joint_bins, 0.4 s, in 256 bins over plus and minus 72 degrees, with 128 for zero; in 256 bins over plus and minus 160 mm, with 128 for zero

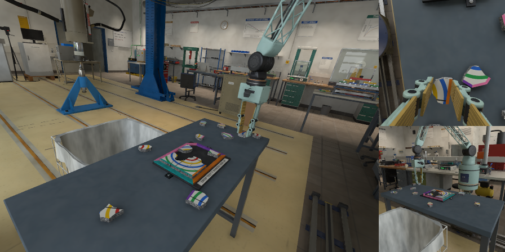R joints 24 45 112 0 22 -102, 684 -292 923, 0 0 -100, 98 -22 0, 40. Torso joints 223. Camera 423 563 1258, 54 -75 -37, -78 -62 9

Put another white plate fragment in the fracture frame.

121 127 131 129 126 185 45 128
